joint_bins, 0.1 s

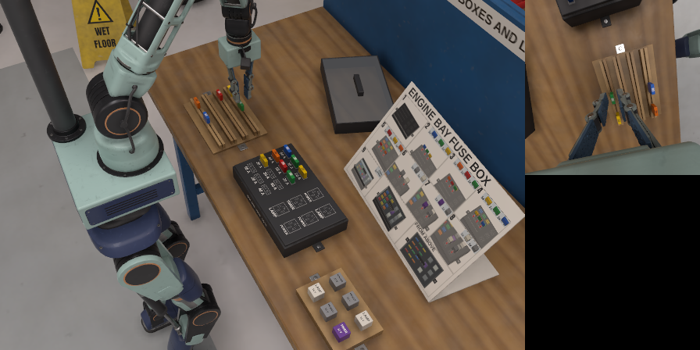R joints 4 31 35 123 -32 35 -36, 386 171 107, 0 -1 -100, -100 -1 0, 22. Torso joints 430. Base. Camera -72 -873 1156, 28 56 -78, 89 -45 -1

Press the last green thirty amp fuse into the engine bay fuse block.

123 132 125 125 125 127 132 41 128 128 128 128
